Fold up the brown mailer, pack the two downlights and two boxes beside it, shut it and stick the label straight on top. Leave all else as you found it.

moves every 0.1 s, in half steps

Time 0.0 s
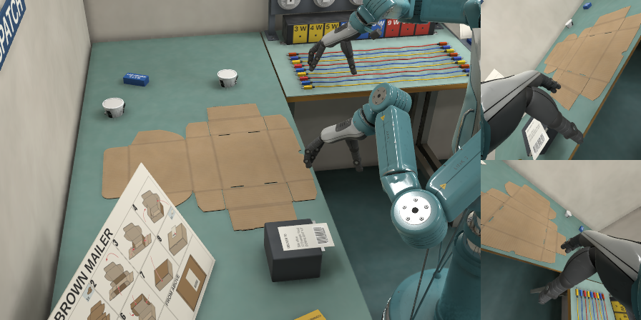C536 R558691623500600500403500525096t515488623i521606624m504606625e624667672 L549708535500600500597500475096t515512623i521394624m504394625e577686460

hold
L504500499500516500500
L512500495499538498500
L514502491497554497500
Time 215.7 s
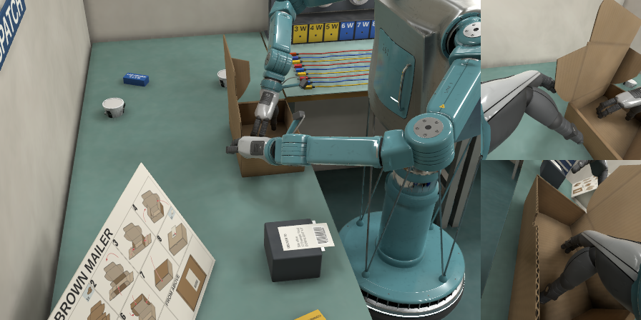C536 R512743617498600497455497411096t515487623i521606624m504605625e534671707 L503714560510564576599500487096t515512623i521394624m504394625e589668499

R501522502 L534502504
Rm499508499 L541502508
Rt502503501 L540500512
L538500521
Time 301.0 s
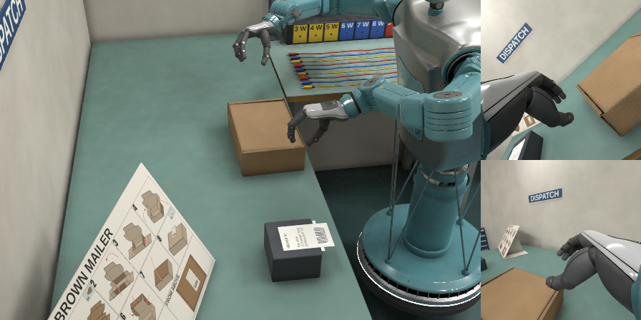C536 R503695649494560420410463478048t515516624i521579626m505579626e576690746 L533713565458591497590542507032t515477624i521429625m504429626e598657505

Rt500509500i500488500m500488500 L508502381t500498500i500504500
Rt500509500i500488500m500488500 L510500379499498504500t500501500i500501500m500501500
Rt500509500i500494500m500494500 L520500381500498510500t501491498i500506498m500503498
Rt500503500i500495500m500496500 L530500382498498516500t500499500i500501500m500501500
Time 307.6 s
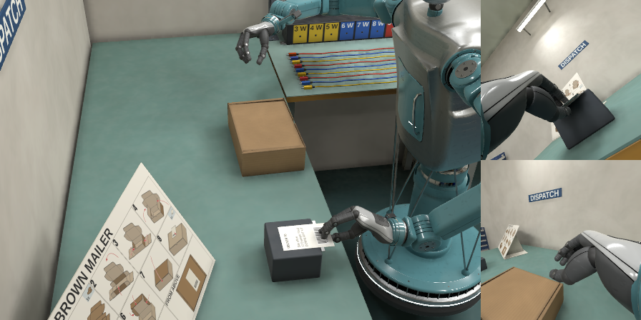C536 R503695649494560420410463479021t515529624i521565626m504565625e576690746 L541728495410542489542591505006t515464624i521444626m504443626e642678493

L500502500t500496500i500500499m500500499
Lt500496500
Lt500496500
Lt500498500
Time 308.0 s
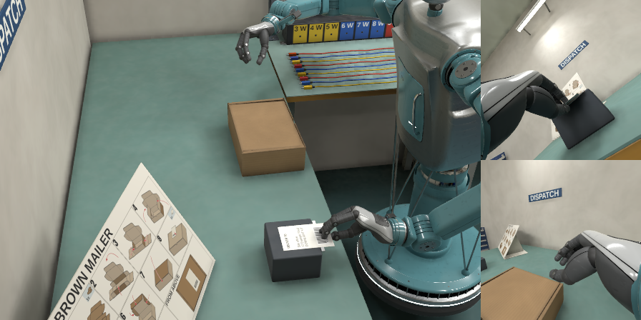C536 R503695649494560420410463479021t515529624i521565626m504565625e576690746 L541728495410542489542591505002t515459624i521443626m504443625e642678493

L500496500t500497499i500504499m500502500
L498486500t501492497i500507498m500504499
L496474499t501489495i499509497m500505498
L492466498
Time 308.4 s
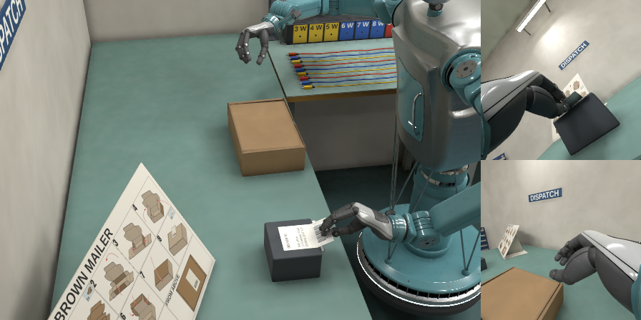C536 R503695649494560420410463479021t515529624i521565626m504565625e576690746 L541724495410543489542590505000t516457623i521445625m504445625e643676493

L486458499t501490496i499508497m500505498
L480452497
L476450496t501491497
L476448496
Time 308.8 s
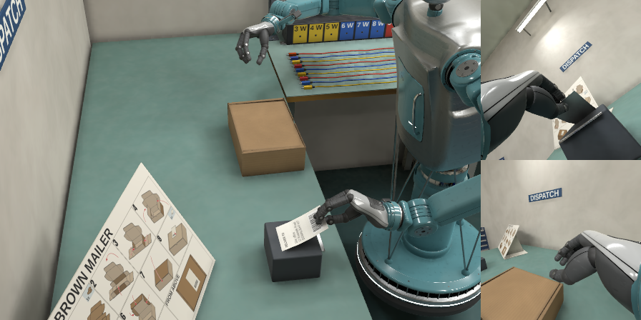C536 R503695649494560420410463479021t515529624i521565626m504565625e576690746 L536714494410543489542590505000t515457623i521446625m504446625e646673494

L478442497
L484438498
L492436500
L500440500
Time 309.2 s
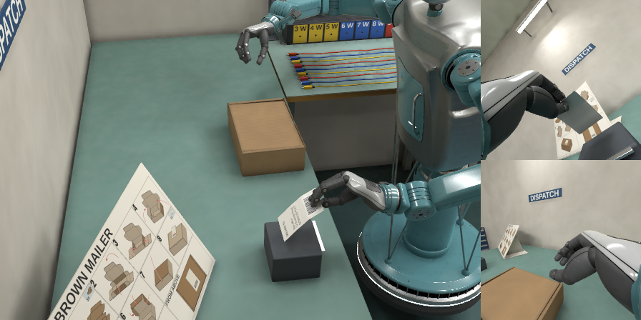C536 R503695649494560420410463479021t515529624i521565626m504565625e576690746 L533701494410543489542590505000t515457623i521446625m504446625e649670494

L504454501
L504478501
hold
hold
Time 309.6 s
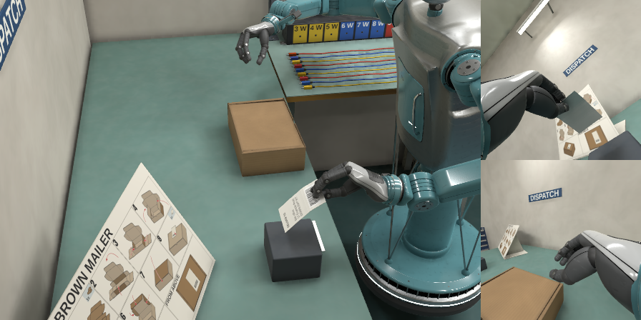C536 R503695649494560420410463479021t515529624i521565626m504565625e576690746 L534697494410543489542590505000t515457623i521446625m504446625e652668495

R493506488519484505500 L490502543
R487512476536466511500 L481504588
R487512468544458513500 L476506609
R489512469544458515500 L477506612
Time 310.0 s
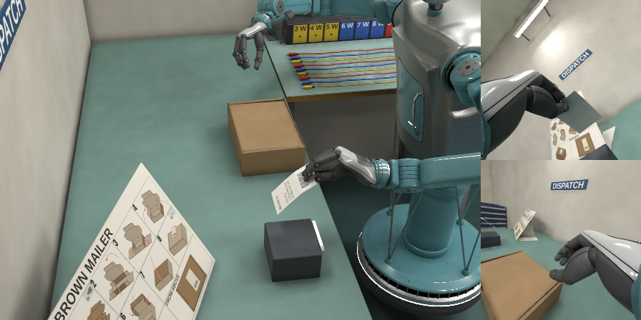C536 R501698645506578438421466449021t515529624i521565626m504565625e567688739 L530697512410542489542591505000t515457623i521446625m504446625e647671494

R489512469544460515500 L479506614
R489516469546460513500 L478504616
R489516469546460513500 L476504616
R489514469544460515500 L477506614500498500500e403552512
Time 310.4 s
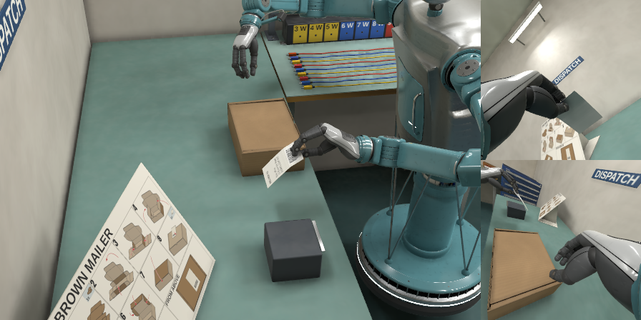C536 R499702639512595470444482419021t515529624i521565626m504565625e555683724 L526699537410543489542590506000t515457623i521446625m504446625e632680493

R491516469544460515500 L479504614
R491518469546460515500 L478502616
R491516469546460515500 L476506616
R493516470542464512500 L476504616e390558564
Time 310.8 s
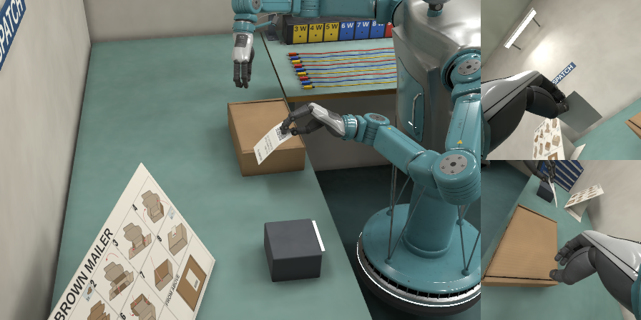C536 R497706634506600505471507404021t515529624i521565626m504565625e547675706 L521699562410543488542590506000t515457623i521446625m504446625e609693501

R496510481527476508500 L476504616500498502500e392552575
L478504616e399546587
L478504616e409542596
L478504616e420536602
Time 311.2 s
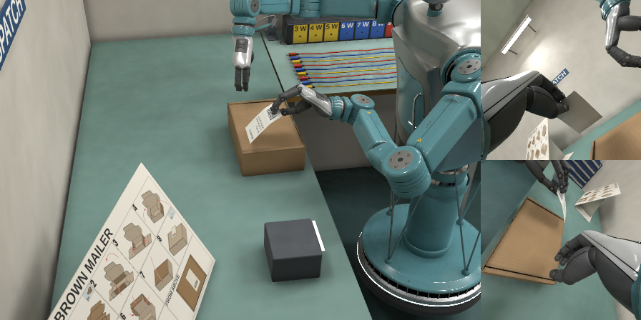C536 R497707633503599514478514403021t515529624i521565626m504565625e546673699 L517700586410542487541591506000t515457623i521446625m504446625e588703519

L476504616500500500500e431530607
L479504614e441522609
L481504606e454516604
L484508591500500500500e468512589
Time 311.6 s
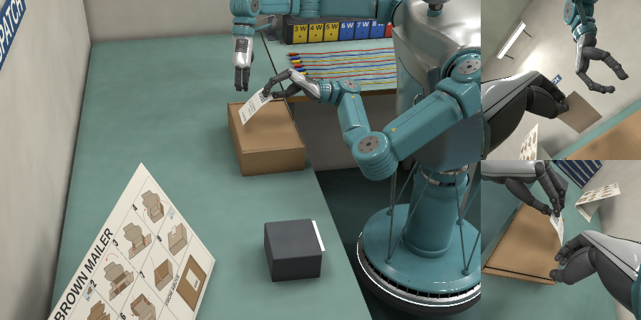C536 R497707633503599514478514403021t515529624i521565626m504565625e546673699 L512701610410542486541591507000t515457623i521446625m504446625e575708542

L493526554
L504546519
L512554503
L518554502
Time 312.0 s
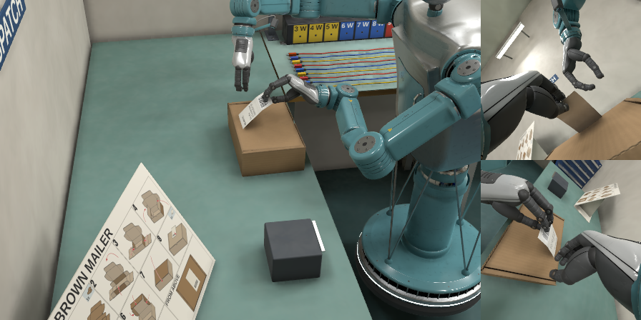C536 R497707633503599514478514403021t515529624i521565626m504565625e546673699 L513711615410542486541591507000t515457623i521446625m504446625e575713550

L522548503e512520501
L524542504t501492497m500504498e510514502
L522532503
L518526502
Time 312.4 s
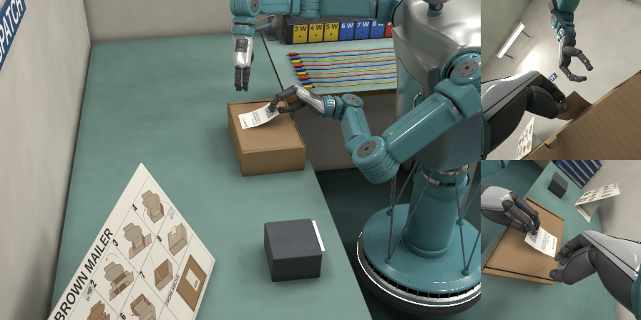C536 R497707633503599514478514403021t515529624i521565626m504565625e546673700 L518719615410542486541591507000t515457623i521446625m504446625e578717550

hold
L502506500
hold
hold
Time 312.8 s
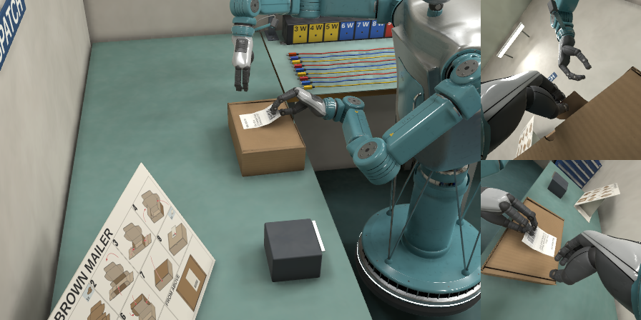C536 R497707633503599514478514403021t515529624i521565626m504565625e546673699 L519720615410542486541591507000t515457623i521446625m504446625e579718550

R506508475
R511518447
R514528433
R513534435
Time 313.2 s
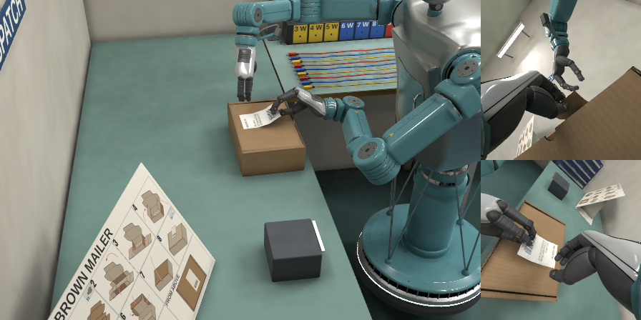C536 R499711622503599514478514403021t515529624i521565626m504565625e545674693 L519720615410542486541591507000t515457623i521446625m504446625e579718551

R510542449e500514467
R508548467e500516482
R504546482
R501538494
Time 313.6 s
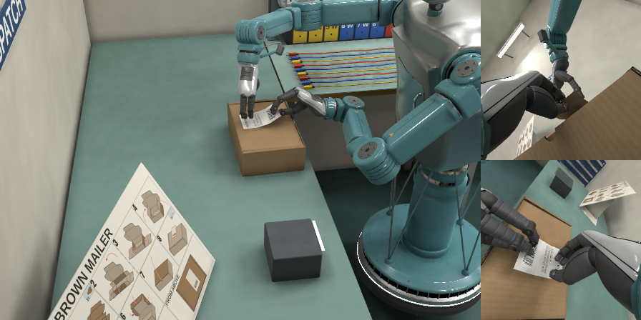C536 R500721616503599514478514404021t515529624i521565626m504565625e545678688 L519720616410542486541591507000t515457623i521446625m504446625e579718551

R500526500
R500516502
R500514502
R500516502 L500500500t500493498m501505498
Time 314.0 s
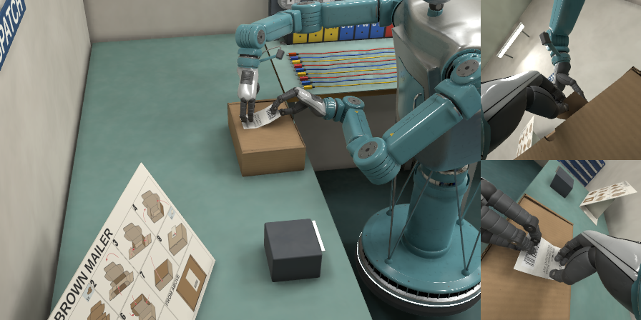C536 R500723615502599513478513403019t515529624i521563625m504564625e546680688 L519720615410542486541591507000t515457623i521446625m504446625e579718550

hold
Ri500503501
Lt500491497
Ri500504501m500502501
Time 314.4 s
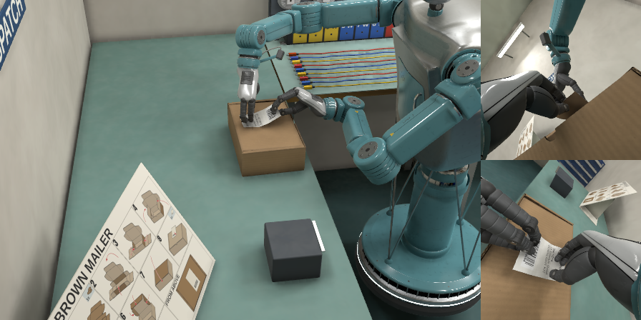C536 R500723615502599512478513403019t515529624i521562625m504563625e546680688 L519720616410542486541591507000t515457624i521446625m505446625e579718551

Ri500505501
Rm499503501
Ri500506502 Lt500493498i500506498m500503498
Lt500498499i500502499m500501499
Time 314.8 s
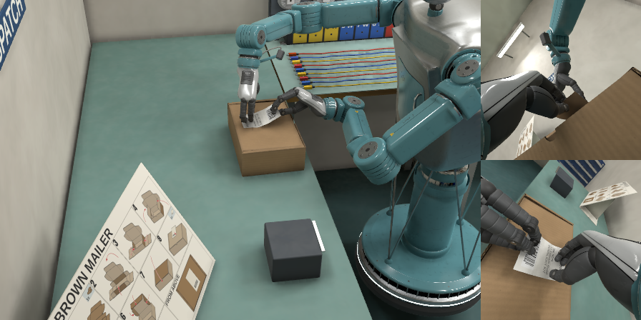C536 R500723615502599512478513403019t515529624i521563625m504564625e546680688 L519720616410542486541591507000t515457624i521446625m505446625e579718551

R499514504i500506502m500503502 Lt500501500i500499500m500499500
Ri500507502 Lt500501500i500499500m500499500
Lt500502500i500498500m500498500
Lt500503500i500497500m500497500
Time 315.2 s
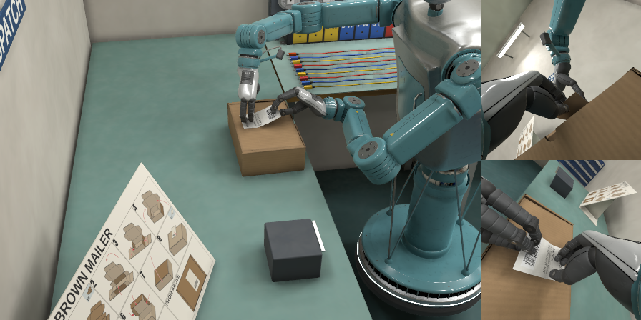C536 R500723615502599512478513403019t515529624i521563625m504564625e546680688 L519720616410542486541591507000t515459624i521445625m505444625e579718551

Ri500508502m500503502 Lt500508500i500494500m500494500
Lt500515500i500489500m500490500
Lt500515500i500492501
Ri501509502 Lt500512500i500495501
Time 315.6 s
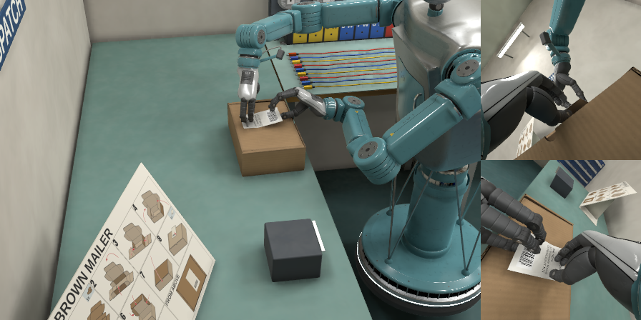C536 R500723615502599512478513403019t515529624i521563625m504564625e546680689 L519720615410542486541591507024t515473624i521434625m505435625e579718551

Lt500507499i500498500
Lt500506500m499499501
Ri500510501m501504501
hold
hold
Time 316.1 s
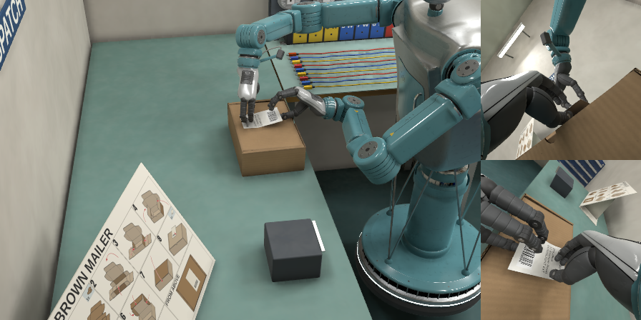C536 R500723615502599513478513403020t515529624i521564625m505565625e546680689 L519719615410542486541591507027t515475623i521433625m504433626e579718550

Ri500510502 Lt499504501
Rm500503502
Lt499503501
hold
hold
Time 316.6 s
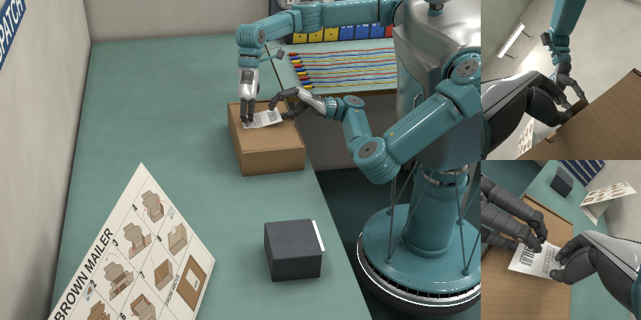C536 R500723615502599513478513403021t515529624i521565625m505565625e546680689 L519720616410542486541591507027t515475624i521433625m504433626e579718551

Rm499503502 L514502501t500502501e510514500
L532500504e524530502
Ri500510503 L557494501t499502501e540542497
R499516504502502499500 L571486488e550546487
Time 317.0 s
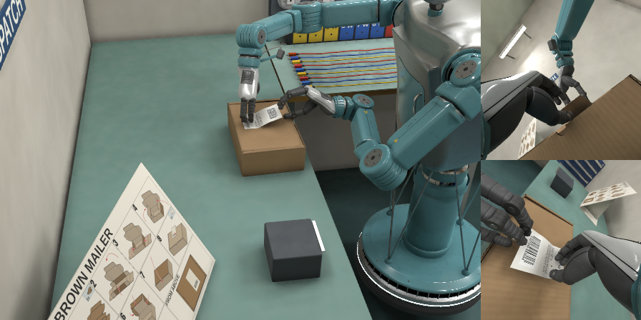C536 R500722615502599512478512403021t515529624i521566626m504565626e546680689 L528719615410542486541591507028t515476625i521433625m504433626e583723550

R497516503 L552478455t499500500e549530460
L529472429t500497499
L515470421
Ri501509501 L509474430
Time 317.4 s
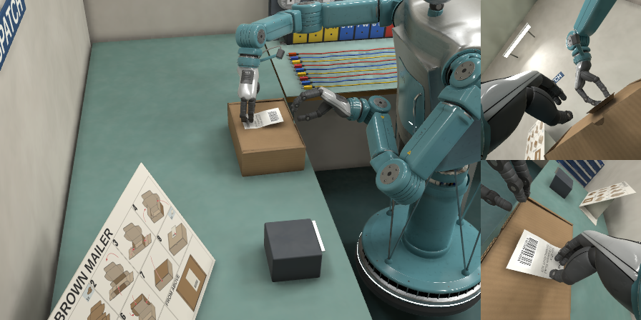C536 R500722615503599512478512403021t515529624i521565626m504565626e546680689 L534712601410542486541591507025t515474624i521433625m504433626e592726538

L504484458
Ri501508501
hold
Rm500502501
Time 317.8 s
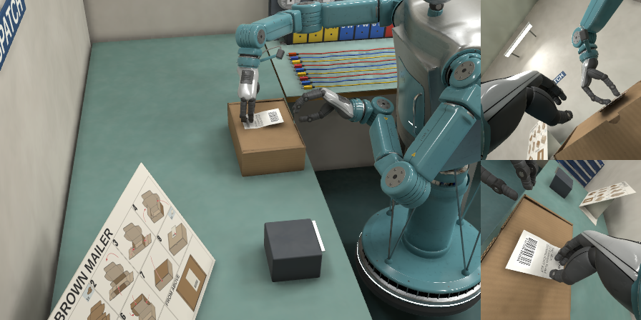C536 R500722615503599512478512403021t515529624i521565626m504565626e546680689 L535711598410542486541591507025t515473624i521433625m504433626e593724533

Ri500508501
L498502500
L497504497
Rm500502501
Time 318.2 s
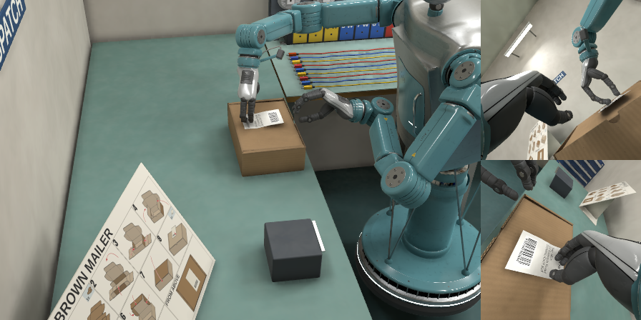C536 R500723615503599512478512403021t515529624i521565625m504565625e546680689 L534711598410542486541591507025t515473624i521433625m504433626e593724533

L496502499
R499516504i500507502
hold
L498502500
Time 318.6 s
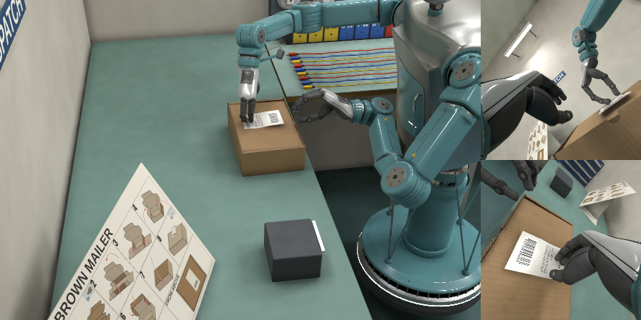C536 R500722615503599512478512403021t515529624i521565626m504565626e546680689 L534711598410542486541591507025t515473624i521433625m504433626e593724533

R499512504
R497502503m500502500
R507490504i500506501m500501500
R523476506
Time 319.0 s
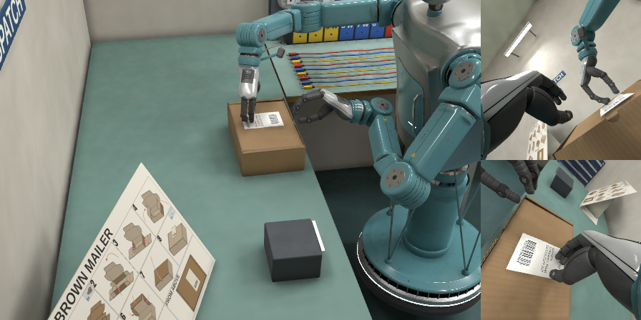C536 R501721616503599513477514404025t515529624i521571627m504567626e545680689 L534712597410542486541591507025t515473624i521433625m504433626e593724533

R537476507i500498499m500498500
R546494507i500494499
R537514507
R518524504i500496499
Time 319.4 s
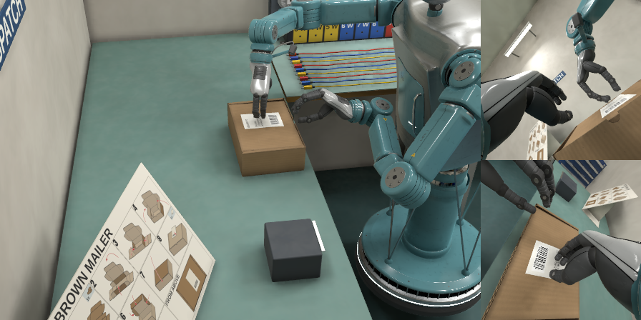C536 R509721617503599513477514404021t515529624i521566626m504565626e546680696 L534711598410542486541591507025t515473624i521433625m504433626e593724533

R504522501
R500516500
R500512500
R500514500
